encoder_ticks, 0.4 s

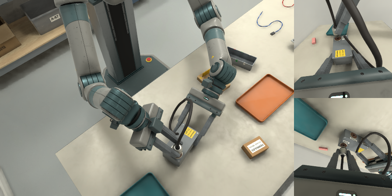R joints 37 20 4 96 -140 99 155, 742 -328 95, 53 34 -78, -53 85 0, 31. L joints 50 -4 -48 61 -110 53 -44, 715 -251 25, 18 -83 -52, -98 -21 0, 73. Torso joints 677. Camera 915 -524 787, -46 30 -83, 65 76 -8
2465,2280,2096,3139,457,3175,3811,31,2614,2001,1507,2744,793,2646,1544,73,677

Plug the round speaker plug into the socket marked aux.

2458,2278,2096,3129,455,3161,3802,21,2613,2002,1507,2745,792,2645,1543,63,677
